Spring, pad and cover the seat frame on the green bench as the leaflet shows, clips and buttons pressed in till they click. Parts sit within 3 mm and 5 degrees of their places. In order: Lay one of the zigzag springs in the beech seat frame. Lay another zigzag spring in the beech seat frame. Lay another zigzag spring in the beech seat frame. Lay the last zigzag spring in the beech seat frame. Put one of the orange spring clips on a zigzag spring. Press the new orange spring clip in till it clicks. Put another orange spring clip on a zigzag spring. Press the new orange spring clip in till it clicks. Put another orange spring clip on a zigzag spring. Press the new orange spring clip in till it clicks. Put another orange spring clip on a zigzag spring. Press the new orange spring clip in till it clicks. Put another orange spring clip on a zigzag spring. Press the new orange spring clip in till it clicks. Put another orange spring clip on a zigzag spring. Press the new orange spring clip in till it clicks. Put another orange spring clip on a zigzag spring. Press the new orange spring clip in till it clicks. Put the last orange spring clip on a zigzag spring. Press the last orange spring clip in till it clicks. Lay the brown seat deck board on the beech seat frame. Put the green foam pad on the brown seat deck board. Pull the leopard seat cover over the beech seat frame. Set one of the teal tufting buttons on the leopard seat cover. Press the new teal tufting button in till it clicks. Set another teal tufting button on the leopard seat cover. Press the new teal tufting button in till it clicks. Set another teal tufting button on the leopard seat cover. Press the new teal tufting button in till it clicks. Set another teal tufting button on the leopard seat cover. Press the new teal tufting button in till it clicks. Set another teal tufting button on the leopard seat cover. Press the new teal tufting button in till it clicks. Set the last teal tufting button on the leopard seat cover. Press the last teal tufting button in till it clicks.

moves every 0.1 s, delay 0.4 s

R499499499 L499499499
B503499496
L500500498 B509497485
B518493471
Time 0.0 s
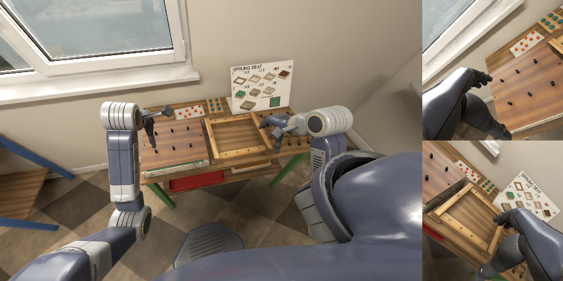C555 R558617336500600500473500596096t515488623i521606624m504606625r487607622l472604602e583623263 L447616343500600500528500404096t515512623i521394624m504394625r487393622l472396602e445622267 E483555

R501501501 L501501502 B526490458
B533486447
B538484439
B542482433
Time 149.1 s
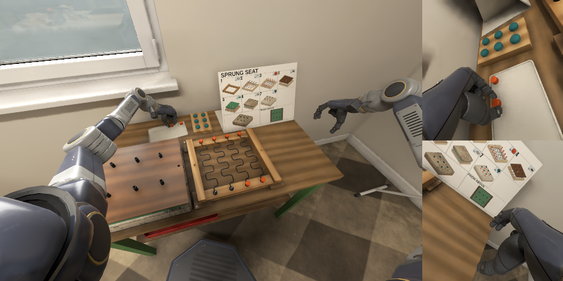C549 R620608365500600500477500597072t515503625i523590626m506591626r490540566l479539560e621573265 L450646406499600501418500443006t515469625i515439626m506456574r490460566l478461559e420584317 E511550

L501485497t501491497i501507498m500500497r500500497l501500498e494491501
L504480495t501495499i501505499m500500497r500500497l500500498
L514478486500499500500m500500497l500500498
L526479475r500499498
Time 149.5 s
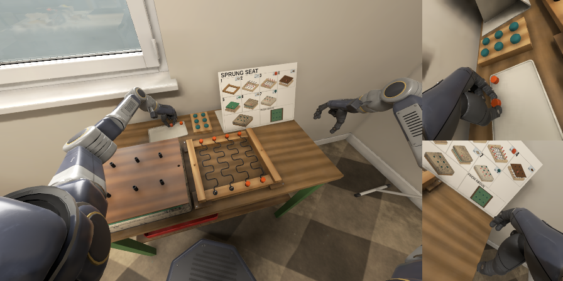C550 R620608365500600500477500597072t515503625i523590626m506591626r490540566l479539560e621573265 L450646406499600500418500443005t515468624i516440625m506456571r490460563l479461557e420583317 E511550

L533484468500498500500t500493498i500506498l500499499
L536489466499497499500t500492498i500507498m500500499e484499488
L537494466499497499500t501491498i501508498m500500498r500499499l500499499e488497491
L537497465500498500500t501490497i501509497r500499498l500499498
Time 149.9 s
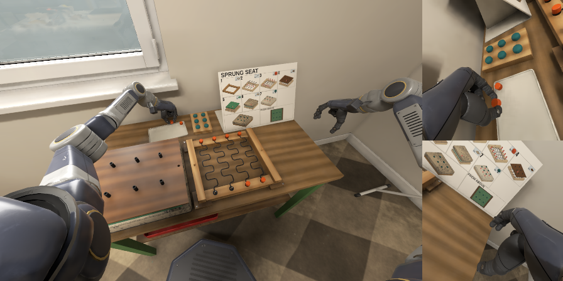C550 R620608365500600500477500597072t515503625i523590626m506591626r490540566l479539560e621573265 L453638403499600501418500443006t515468624i516440626m507456568r490460560l479460554e414580315 E511550

L535499462500498500500t502489497i502511497m500499498
L532500460500498499500t501488496i502512496m500499498r499499498
L531499459500498499500
L530499459499497500500e498498499
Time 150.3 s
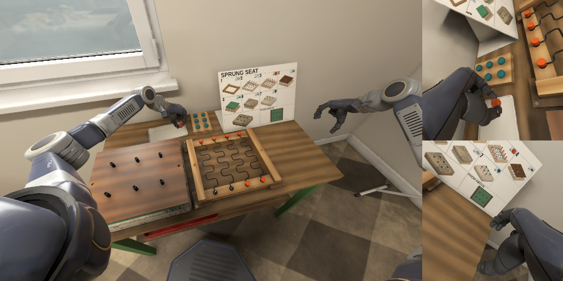C549 R621608365500600500477500597072t515503625i523590626m506591626r490540566l479539560e621573265 L468633389499600500420500439005t515468624i516440626m507456566r490459559l478459553e405580309 E511550

L529500458499497500500e500498501
L529500458500497500500e503503502
L529500458e507507504
L529500458499498499500e510510505
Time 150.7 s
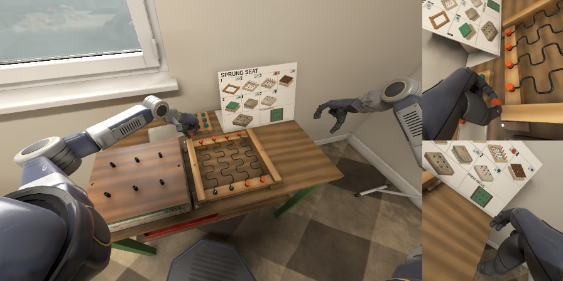C549 R620608365500600500477500597072t515503625i523590626m506591626r490540566l479539560e621573265 L482633371500600501422500437005t516467624i516440625m507455563r490458557l478458551e402581305 E511550

L529500458499497499500e514510508
L529500458500497500500
L529500458500497500500
L529500458
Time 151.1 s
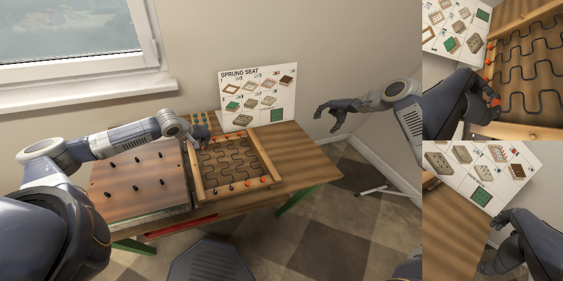C549 R620608365500600500477500597072t515503625i523590626m506591626r490540566l479539560e621573265 L495633353499600501425500434005t515467624i516440625m507455563r490457556l478458551e403581306 E511550

L528500459500498500500
L526501461500497500500e534513514
L522505467e531511510
L517508475e525511505
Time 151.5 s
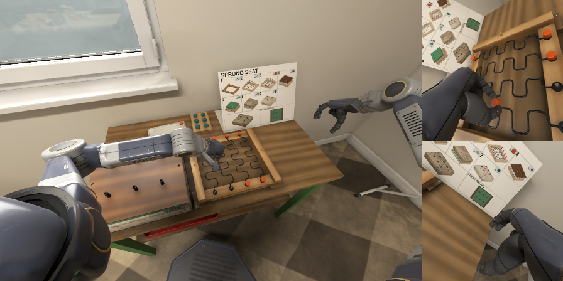C549 R620608365500600500477500597072t515503625i523590626m506591626r490540566l479539560e621573265 L508633334500600500428500431005t515467624i516440625m507455563r490457556l478458551e410587310 E511550

L510510483t501490497i501509497r500499499l500500499e516509501
L504509491500499500500t501493498i501506498
L501505496t501494499i501505499m500501501r500500501l501501501
Lm500501502r500501502l501501502
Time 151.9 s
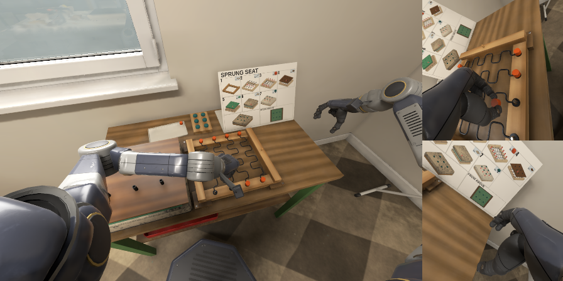C549 R620608365500600500477500597072t515503625i523590626m506591626r490540566l479539560e621573265 L519634317500600501430500428005t515467624i516440625m507455563r490457556l478458551e424594315 E511550

Lm500501503r500501503l501501502
Ll500500502
hold
hold
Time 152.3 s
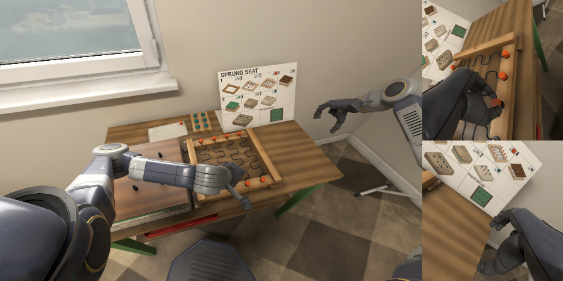C549 R620608365500600500477500597072t515503625i523590626m506591626r490540566l479539560e621573265 L523638312500600500431500428006t516468624i516440626m507455563r490457556l478459551e429597315 E511550

L499500500
L499500501
hold
hold
L499499499
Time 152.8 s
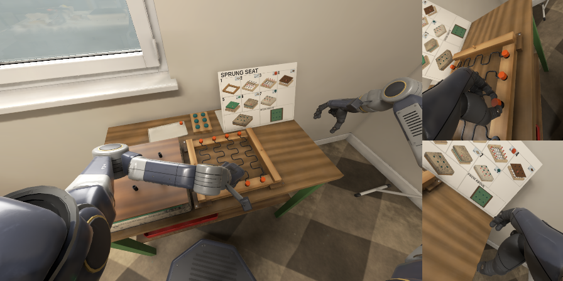C549 R620608365500600500477500597072t515503625i523590626m506591626r490540566l479539560e621573265 L523638312500600500431500428005t516468625i516439626m507456566r490458559l478459554e429597315 E511550

hold
hold
L499499499
L499499498
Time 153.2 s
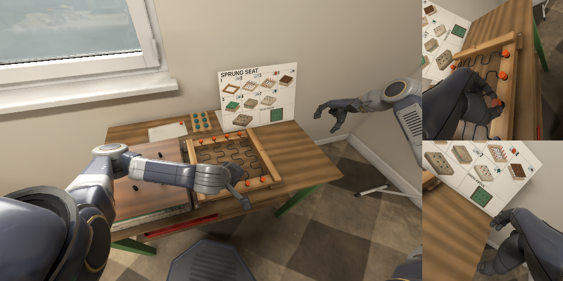C549 R620608365500600500477500597072t515503625i523590626m506591626r490540566l479539560e621573265 L523638313500600500431500428005t516468625i516439626m507456566r490458559l478459554e429597315 E511550

L499501498
L499503499
L499504500
L499504499
L499504499
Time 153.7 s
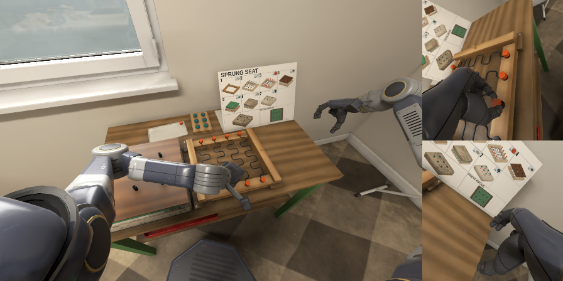C549 R620608365500600500477500597072t515503625i523590626m506591626r490540566l479539560e621573265 L522638312500600500431500428005t516468625i516439626m507456566r490458559l478459554e429597315 E511550

L499503500
hold
hold
L499501499t500495499i500505499
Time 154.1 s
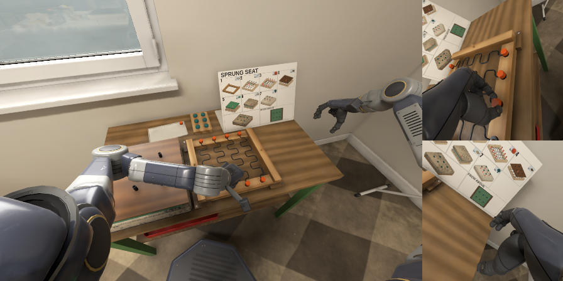C549 R620608365500600500477500597072t515503625i523590626m506591626r490540566l479539560e621573265 L523639312500600500431500428005t516468625i516439626m507456566r490458559l478459554e428597314 E511550

L499502499t500498500i500502500
Lt500501500i500499500
L499500500t500503500i500498500
L499499500t500504500i500497500
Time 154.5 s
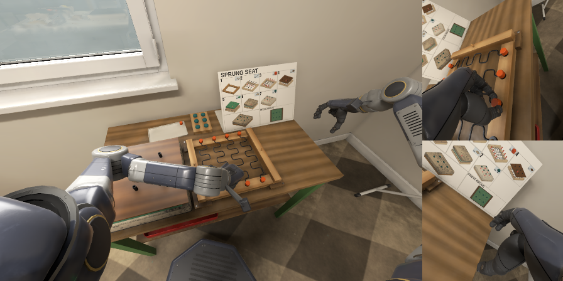C549 R620608365500600500477500597072t515503625i523590626m506591626r490540566l479539560e621573265 L523640312500600500431500428005t516468625i516439626m507456566r490458559l478459554e428598314 E511550

L499497499t500504500i500496500
L499493499t500504500i500495500m500501503r500501503l500500502
L500490499i499496499m500502504r500502503l500500503
L501490501t499501499i499498499m500502504r500502504l500500502
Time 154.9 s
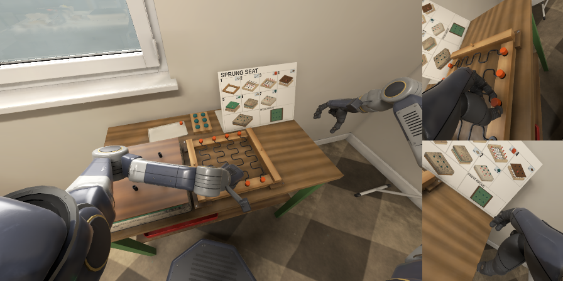C549 R620608365500600500477500597072t515503625i523590626m506591626r490540566l479539560e621573265 L522640312500600500431500428008t516470625i516438626m507456566r490458559l478459554e428598314 E511550

L504491503t499500500m500501503r500501503l500500502
L506494506
L506497508m500499502r500500502e506494505
L505500506r500500502l501500501
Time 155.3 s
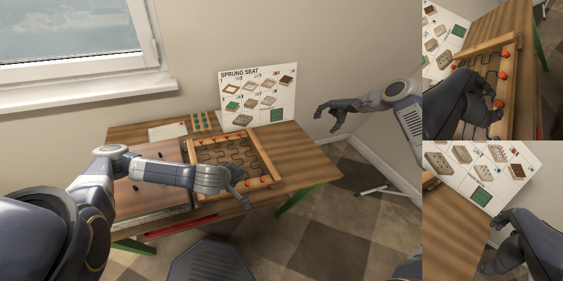C549 R620608365500600500477500597072t515503625i523590626m506591626r490540566l479539560e621573265 L523637313500600500431500428014t516474625i515433626m507458570r490459562l478459556e429597314 E511550

L502503503i500501500
L500507500m499499501l501501501
L499509499m499499501
L499510499
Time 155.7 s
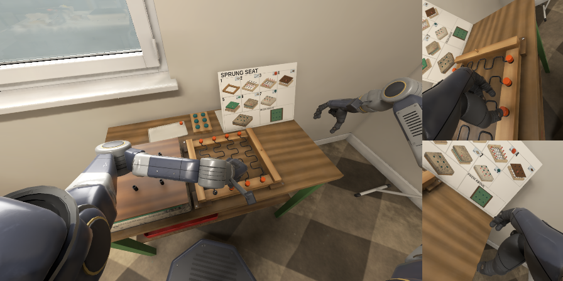C549 R620608365500600500477500597072t515503625i523590626m506591626r490540566l479539560e621573265 L525635316499600500431500428014t515474625i515432625m507458572r490460565l478459558e431596316 E511550

L499515500l500501501
L498518501m500500501
L498520501
L498521502t502500500
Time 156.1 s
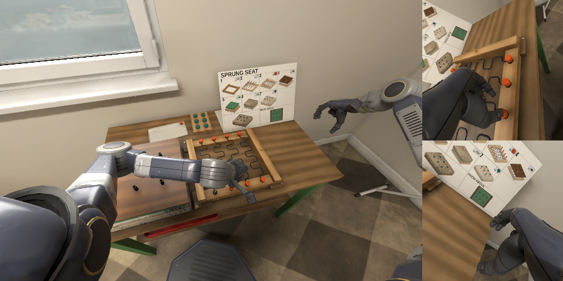C549 R620608365500600500477500597072t515503625i523590626m506591626r490540566l479539560e621573265 L526637316500600500431500428014t514474625i515432625m506457573r490460566l479460559e432596316 E511550

L498519502t503500501
L498512501
L498505501
L498498500t503500502e498498501
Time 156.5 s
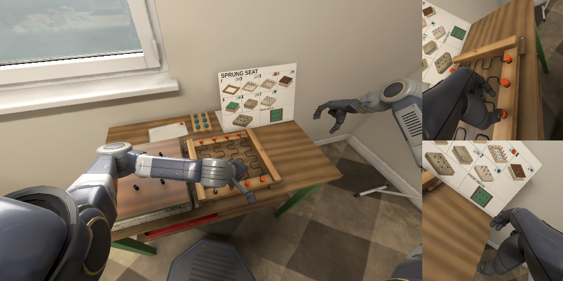C549 R621608366500600500477500597072t515503625i523590626m506591626r490540566l479539560e621573267 L527638317500600500430500428014t513474624i515432625m506457574r490460566l478461559e432597317 E511550

L497493498
L494493493
L491495490t499500500
L491501491t498500499
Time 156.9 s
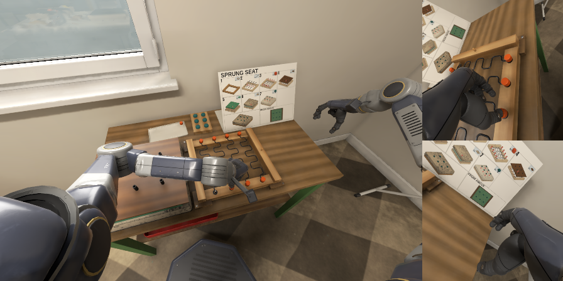C549 R621609366500600500477500597072t515503625i523590626m506591626r490540566l479539560e621573266 L526638316499600499431498428015t515474624i515432625m506457574r490460566l478461559e432597317 E511550

L494506493
L497511497
L498513499
L499508499
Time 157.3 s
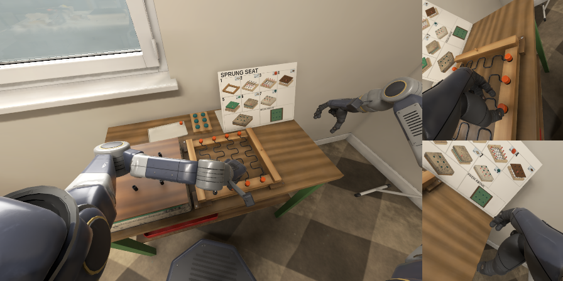C549 R620608365500600500477500597072t515503625i523590626m506591626r490540566l479539560e621573265 L524635314500600500431500428014t517474625i515432625m506457574r490460566l478461559e430596316 E511550

hold
hold
Lt500496500i500504500
Lt500495500i500505500
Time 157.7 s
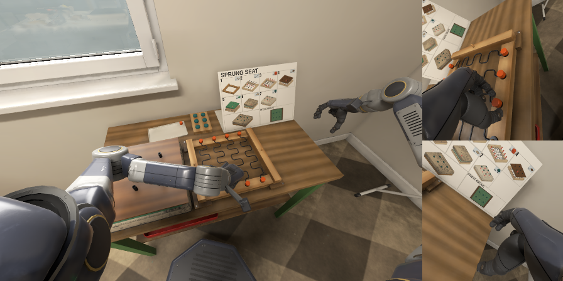C549 R620608365500600500477500597072t515503625i523590626m506591626r490540566l479539560e621573265 L522640312500600500431500428014t515474624i515432625m506457574r490460566l478461559e428598314 E511550

Li500505500
Lt500496500i500505500
Lt500496500i501505500
Lt500498500
Lt500496499i500504499m500500499
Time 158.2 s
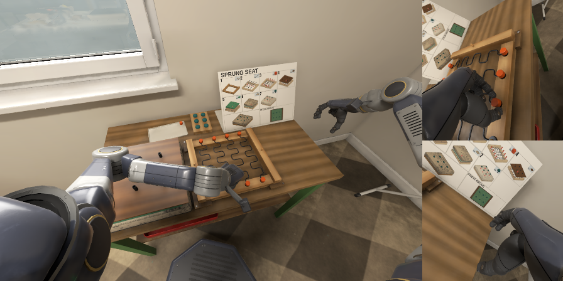C549 R620608365500600500477500597072t515503625i523590626m506591626r490540566l479539560e621573265 L523640312500600500431500428009t515470624i515436625m506457574r490460566l478461559e428598314 E511550

Lt501492497i501508497m500500497r500500498l501499498
Lt501489496i501511496r500500497
L499499499m500500497l501500497
L499498499t501489497i502511496m500500497r500500497l500500498
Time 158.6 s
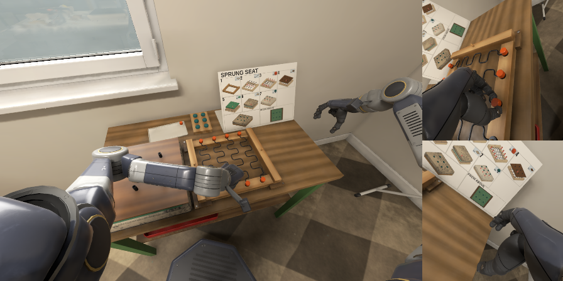C549 R620608365500600500477500597072t515503625i523590626m506591626r490540566l479539560e621573265 L523640312500600500431500428006t515469625i516439626m506457574r490460566l478461559e428598314 E511550

L499497499m500500497r500500497l500500498
Lm500500497r500500497l500500498
hold
L499499500m500500497r500499497l501499498
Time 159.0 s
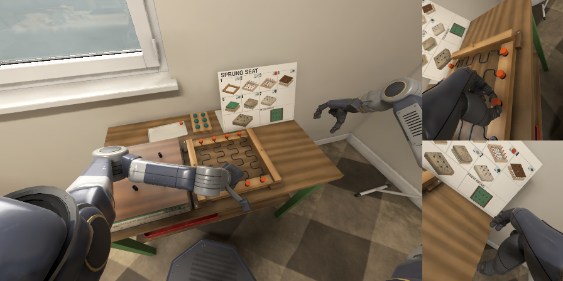C549 R620608365500600500477500597072t515503625i523590626m506591626r490540566l479539560e621573265 L522640312500600500431500428004t515467624i516440625m506457571r490460563l479460557e428598314 E511550

hold
Lm500500497r500499497l500499498
hold
L499498499m500499498r500499498l500499498
